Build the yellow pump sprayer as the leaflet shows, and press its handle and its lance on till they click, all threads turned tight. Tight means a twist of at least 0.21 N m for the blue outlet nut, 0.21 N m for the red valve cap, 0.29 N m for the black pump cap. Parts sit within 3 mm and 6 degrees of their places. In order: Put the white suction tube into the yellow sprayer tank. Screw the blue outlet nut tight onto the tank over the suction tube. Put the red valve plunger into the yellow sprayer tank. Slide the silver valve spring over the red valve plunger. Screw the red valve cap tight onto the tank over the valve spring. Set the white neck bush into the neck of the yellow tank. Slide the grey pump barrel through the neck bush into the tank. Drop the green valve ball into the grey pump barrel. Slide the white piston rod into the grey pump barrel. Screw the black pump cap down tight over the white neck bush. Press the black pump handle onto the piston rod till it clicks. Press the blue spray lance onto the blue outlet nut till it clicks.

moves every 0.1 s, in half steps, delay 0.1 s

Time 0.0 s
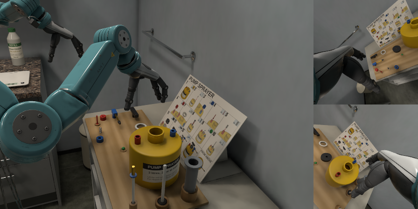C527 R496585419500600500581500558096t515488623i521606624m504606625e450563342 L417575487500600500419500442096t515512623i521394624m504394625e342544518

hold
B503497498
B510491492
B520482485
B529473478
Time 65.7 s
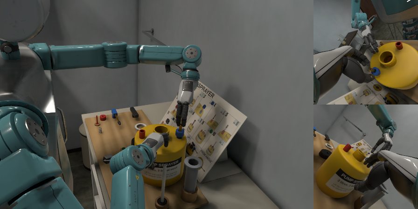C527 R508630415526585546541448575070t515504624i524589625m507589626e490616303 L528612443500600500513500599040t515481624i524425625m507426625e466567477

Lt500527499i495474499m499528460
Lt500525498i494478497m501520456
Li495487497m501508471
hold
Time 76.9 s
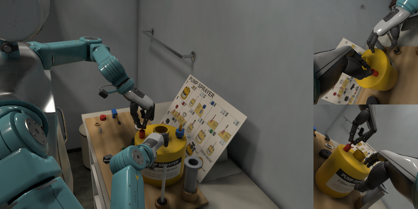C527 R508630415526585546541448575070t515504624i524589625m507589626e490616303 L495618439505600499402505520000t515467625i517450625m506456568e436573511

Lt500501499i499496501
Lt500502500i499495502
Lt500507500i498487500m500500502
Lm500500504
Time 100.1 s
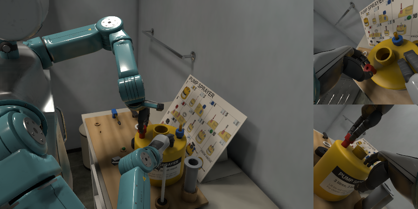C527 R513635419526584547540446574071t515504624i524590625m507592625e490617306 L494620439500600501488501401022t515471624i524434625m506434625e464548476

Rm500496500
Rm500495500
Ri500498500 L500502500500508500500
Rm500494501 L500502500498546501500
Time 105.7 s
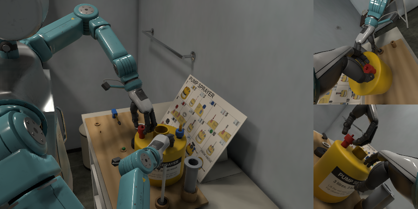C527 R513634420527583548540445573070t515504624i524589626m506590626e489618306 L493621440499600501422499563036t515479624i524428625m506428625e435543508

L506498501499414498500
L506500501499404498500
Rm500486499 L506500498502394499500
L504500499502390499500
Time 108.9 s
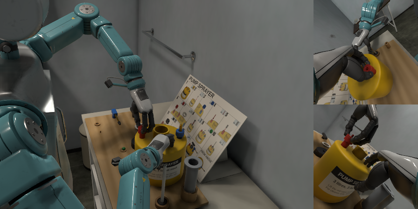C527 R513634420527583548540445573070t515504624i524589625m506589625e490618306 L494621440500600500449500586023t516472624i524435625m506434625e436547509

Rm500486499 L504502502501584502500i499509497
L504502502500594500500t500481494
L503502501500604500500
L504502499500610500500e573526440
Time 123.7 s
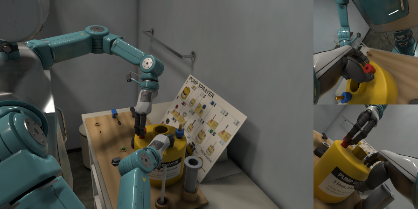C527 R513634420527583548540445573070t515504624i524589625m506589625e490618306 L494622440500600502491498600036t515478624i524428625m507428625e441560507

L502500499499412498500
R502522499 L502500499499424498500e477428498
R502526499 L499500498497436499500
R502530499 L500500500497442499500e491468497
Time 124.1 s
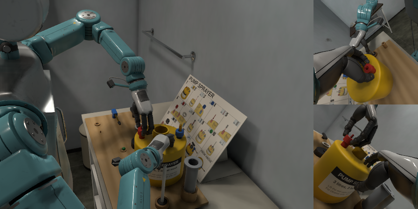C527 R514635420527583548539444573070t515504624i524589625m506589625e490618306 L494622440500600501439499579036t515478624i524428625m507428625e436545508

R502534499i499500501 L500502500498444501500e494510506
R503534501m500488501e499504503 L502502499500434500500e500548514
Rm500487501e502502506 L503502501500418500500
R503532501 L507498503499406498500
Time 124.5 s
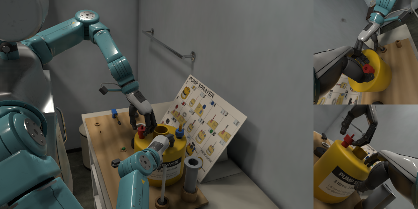C527 R513635420528582549539443573071t515504624i524590626m506591624e489618306 L493622439499600501412499548036t515479624i524428625m507428625e435549509

L508500502501398497500
Rm500486501 L507500500502392499500
Ri500498500 L506500501500390500500e581508427
L504502502500388500500
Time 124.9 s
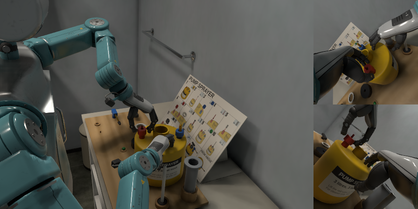C527 R513635420528582550539443572071t515504624i524590626m506590625e489618306 L494622439500600499407500464036t515479624i524428625m507428625e450554499

Rm500486501 L504502502503388501500e570500415
L503504501501390502500e559492412
Rm500486501 L503502501501390502500e545476417
L501502502501406502500t500496500i500504500m500504500e530464430
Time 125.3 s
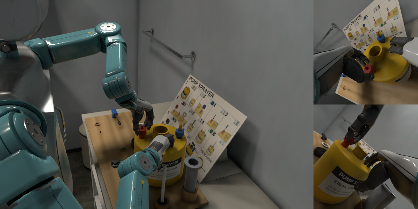C527 R513635420528582550539443572071t515504624i524590626m506590625e489618306 L494622439501600499463499407036t515479624i524428625m507428625e463553481

L504500502503444501500t500495500i500505500
Ri500498499 L504500502501478502500m500504500
Rm500485501 Lt500496500i500505500m500504500
L503502501500504500500t500496500i500504500m500505500
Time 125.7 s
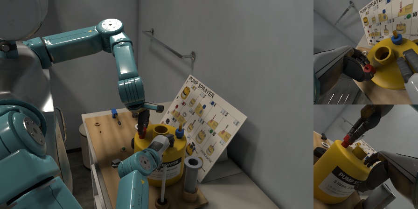C527 R513635420528582550539443572070t515504624i524589625m506590625e489618306 L494622439500600500488500401027t515474624i524432625m507432625e465551476

L503502501500506500500t500493498i499503499m499503499
L501502502500522500500t501484495i498507498m499507497
Ri500499501 L501502502500560500500t502475491i498511496m499511495
L502502503498594501500e470474549
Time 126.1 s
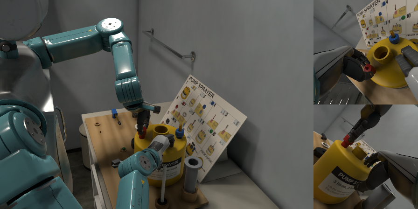C527 R513635420528582550539443572070t515504624i524589625m507590625e489618306 L494622439501600500467501406023t516472624i523434625m506433625e463549479

Ri500499501 L502502503499608503500i499513496m500512495
L502500503501610502500m500512496e446478574
Ri500499500 L501500502500610500500
Rm500485500 L501502502498610501500t501476492e426492583
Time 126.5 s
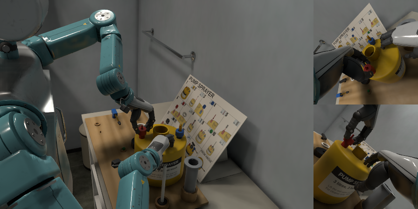C527 R513635420528582550539443572070t515504624i524589626m506590626e489618306 L494622439500600501413500450022t516471624i524434625m507433625e456545489

L502502503498610501500
L502502503498606501500e430492557
Ri500501500 L499502503498600501500
L499504503497592502500e469452501
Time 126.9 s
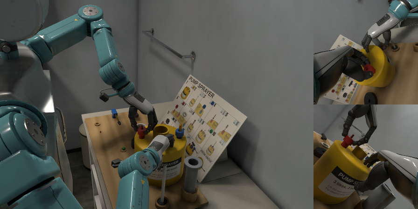C527 R513635420528582550539443572070t515504624i524588625m506590625e489618306 L493622439500600501404500527022t516471624i524434625m507433625e441544504

L501502502497572502500
L502502503498550501500
L504502502500538500500e506484487
L506502501500534500500
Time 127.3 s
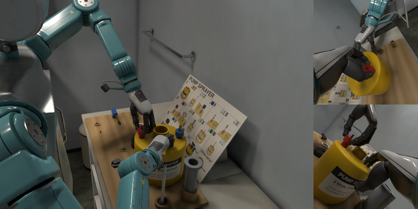C527 R514635420528582550539443572070t515504624i524590625m507590625e489618306 L493622439501600501430500572022t515471624i524435625m507433625e438533501

L504502502498536501500e494568538
L504502502498544501500e494590542
Ri500499500 L504502502501562502500e503612534
Re507500507 L504502502500578500500e519612514
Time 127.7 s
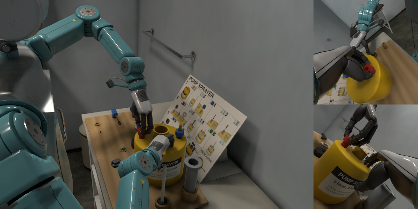C527 R514635420528582550539443572070t515504624i524590625m506590625e489618306 L493622439500600501452500588022t516472624i524435625m507433625e437545507

L504502502498592501500
Rm500485499 L504502502500604500500
L504502502500610500500
L504502502500610500500e574514431
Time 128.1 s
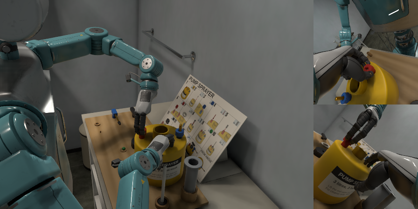C527 R514635420528582550539443572070t515504624i524589625m507590625e489618306 L494622440500600500530500595022t518471624i524435625m506434625e448565503

L503500501503610501500t498476492i498511497
Rm499485500 L503500501503610501500t495477492e565494418
L503502501503584501500
L501502502503540501500t491478492i498511497m500508496
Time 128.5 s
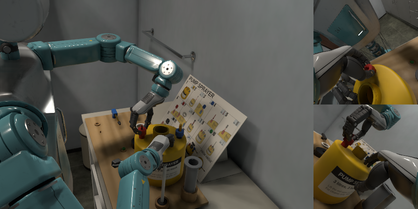C527 R514635420528582550539443572071t515504624i524590625m506590625e489619306 L494622439500600499586501551021t523471624i524435625m506436625e460565488

Rm499484501 Lt489480493i499510497m500507497e507488488
L506502501502502499500i499507498
Rm500485501 Lt489481493
Lt490482493i499506498
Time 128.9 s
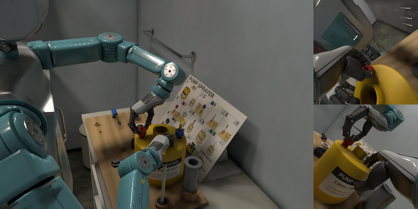C527 R513635420528582550539443572070t515504624i524589625m506590625e489618306 L494622440499600499588501547020t520471624i524436625m506435625e461564487

Lt492483494
Lt495492498i500503499m500504499
Lt501500500i500501500m500501500
Lt500501500i500499500m500499500
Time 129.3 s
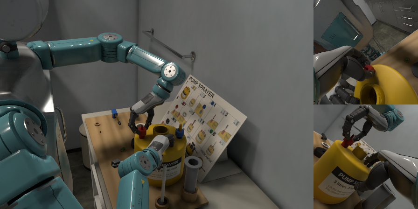C527 R513635420528582550539443572070t515504624i524589625m506590625e489618306 L494622440499600499588501547022t521472624i524436625m505434625e461564487

Rm500484500 Lt499501500i500498500m500498500
Lt498502500i500498500m500497500
Lt498503500i500497500m500496500
Rm500484500 Lt496506500i499494500m500495500
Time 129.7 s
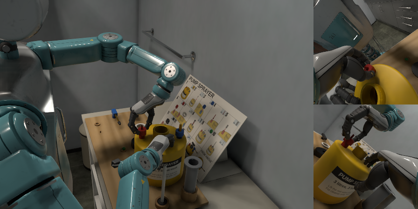C527 R513635420528582550539443572070t515504624i524590625m506590625e489618306 L494622440500600500588500547026t521474624i524433625m505432625e461564486

Lt495505500i499493500m501497500
Lt496503500i500496500
Lt497501500m501499500
Ri500498501m500484500 L501502502500472500500i500501500
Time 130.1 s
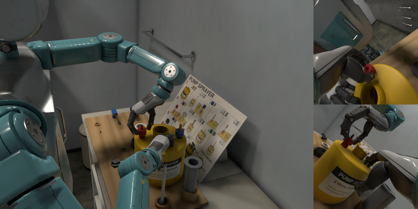C527 R513635420528582550539443572070t515504624i524590625m506590625e489618306 L494622439500600500588500547036t517479624i524427625m506428625e461564486

L501502502500428500500
L501502502500398500500e443498574
L501502502500390500500
L501500502499388498500e425484574
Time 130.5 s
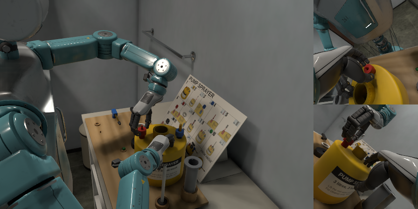C527 R513635420528582550539443572070t515504624i524589626m506590625e489618306 L494622439500600501542499591036t515479624i524428625m507428625e451563499

L501500502497388499500e427468560
Ri500498499m500483500 L501502502497396499500
L504506502497410499500e455448526
L504510502497420499500t500499500
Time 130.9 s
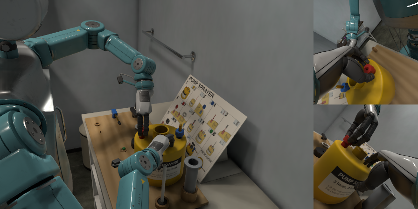C527 R514635420528582550539443572070t515504624i524589626m506590625e489618306 L494622439500600501475499597036t515479624i524428625m507427625e440558508

L505506504497446499500t500493500i500506500m500506500
Ri500499500 L504504502t500492500i500508500m500508500
Lt500488498i499505499m500505499
Lt500501500i500499500m500501500
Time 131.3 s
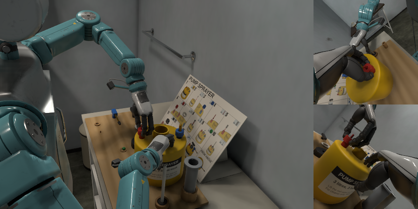C527 R514635420528582550539443572070t515504624i524589625m507590625e489618306 L494623440500600500447500585026t515474624i524433625m507433625e436549509

L503502501500504500500t501489498i499505499m500504499
L503502501500506500500t502475492i499514497m499512496
L504502499501528502500t504461482i498521493m499519492e506540506
Ri500500501 L504502499501560502500t505461481e517578503
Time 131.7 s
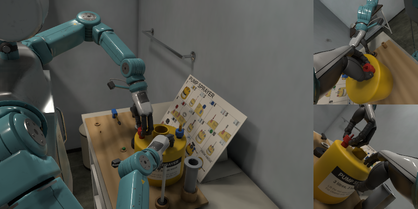C527 R514635420528582550539443572070t515504624i524589625m507590625e489618306 L494623440500600500451500587023t515472624i524434625m506435625e436550509

L504502502498580501500t504460481i497521493m499518492
L502502499498584501500i496521492
L499502496500580500500t497462482i496523492
L499500496501570502500t493464483m501514493e545512463
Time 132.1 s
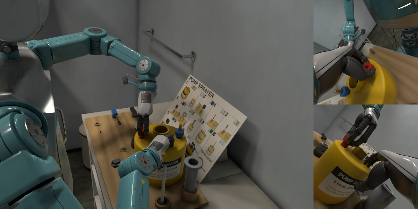C527 R514635420528582550539443572070t515504624i524589626m507590625e489618306 L495624440501600500503500600019t525470623i524433625m504439624e442564507

L499500498501558502500t490466484i498522492m502512494
L497500499501548502500t487468486i498521493m502510495
Rm499483500 L496500501501536502500t484470487i498520493m501508496
L496500501501520502500t482472488i498519493m501507496
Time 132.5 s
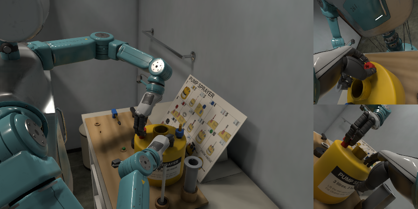C527 R514635420528582550539443572070t515504624i524589626m507590625e489619306 L495624439501600500540500592017t529469623i524433626m505441624e450566500

Ri500499499 Lt480474489i499516495m501505497
L496500501501506502500t479475490i499517495
Lm502504498
hold
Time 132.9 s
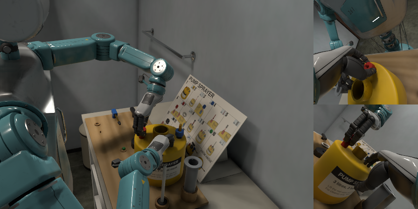C527 R513635420528582550539443572070t515504624i524589625m507590625e489618306 L495624439501600500544500590018t528470624i524433626m505441624e451567499

Lt480475490i498516495
Lt490486496i499509498m501502499
L494500502501504502500t499499500i500501500m500501500
L494500502501502502500t500501500i500499500m500499500
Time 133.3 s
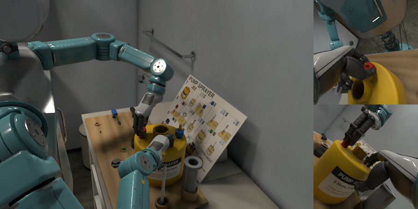C527 R513635420528582550539443572070t515504624i524589625m507590625e489618306 L495624439501600500544500590019t529471624i524433626m505441624e451567499

Ri499499501 L497502502502500503500t499501500i500498500m500498500
Lt499501500i500497500m500497500
L498502504501498502500t499502500i500497500m500496500
R502528499i500499500m499483499 Lt494508500i500493500m500488500
